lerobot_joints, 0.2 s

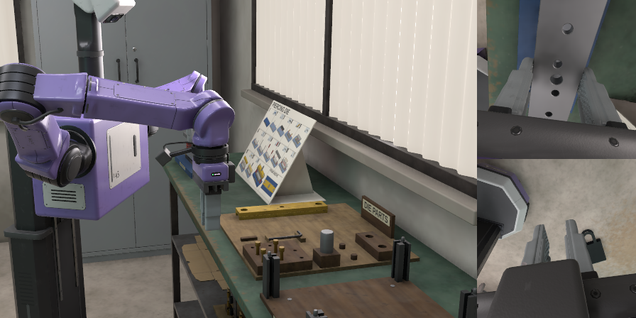R joints 165 51 20 110 -26 -94 27, 450 -328 988, 0 -1 -100, 50 -87 0, 22. L joints 100 129 96 75 35 127 21, 80 778 897, 0 0 -100, 86 51 0, 50. Torso joints 652. Base. Camera 767 -1416 1404, -23 94 -25, 97 23 0
{"right_j1.pos": 164.9, "right_j2.pos": 50.6, "right_j3.pos": 19.8, "right_j4.pos": 109.5, "right_j5.pos": -25.5, "right_j6.pos": -94.3, "right_j7.pos": 26.8, "right_grip.pos": 23, "left_j1.pos": 99.9, "left_j2.pos": 128.8, "left_j3.pos": 96.3, "left_j4.pos": 75.3, "left_j5.pos": 35.3, "left_j6.pos": 127.0, "left_j7.pos": 21.1, "left_grip.pos": 53, "t1.pos": 652.0, "forward.pos": 0.0, "left.pos": 0.0, "turn_left.pos": 0.0}

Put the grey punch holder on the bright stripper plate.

{"right_j1.pos": 165.0, "right_j2.pos": 51.0, "right_j3.pos": 19.6, "right_j4.pos": 109.6, "right_j5.pos": -25.8, "right_j6.pos": -94.4, "right_j7.pos": 26.6, "right_grip.pos": 23, "left_j1.pos": 100.5, "left_j2.pos": 129.1, "left_j3.pos": 95.8, "left_j4.pos": 75.9, "left_j5.pos": 35.2, "left_j6.pos": 126.7, "left_j7.pos": 21.5, "left_grip.pos": 42, "t1.pos": 652.4, "forward.pos": 0.0, "left.pos": 0.0, "turn_left.pos": 0.0}
